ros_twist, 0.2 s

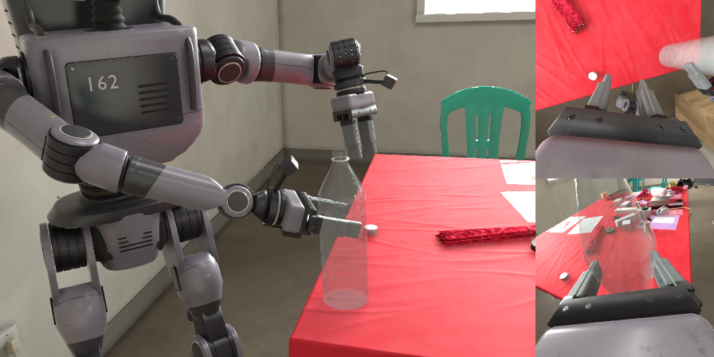R 496 286 166, 32 91 -27, 94 -33 1, 85. L 343 437 233, 29 3 -96, 35 -93 8, 46. Camera 1296 -271 583, -85 42 -32, 46 89 -5

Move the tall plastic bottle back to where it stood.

right_twist: {linear: {x: 0.000, y: 0.000, z: 0.000}, angular: {x: 0.00, y: 0.00, z: 0.00}}
right_gripper: {position: 0.083}
left_twist: {linear: {x: 0.111, y: -0.128, z: 0.152}, angular: {x: 0.12, y: -0.31, z: -0.26}}
left_gripper: {position: 0.046}
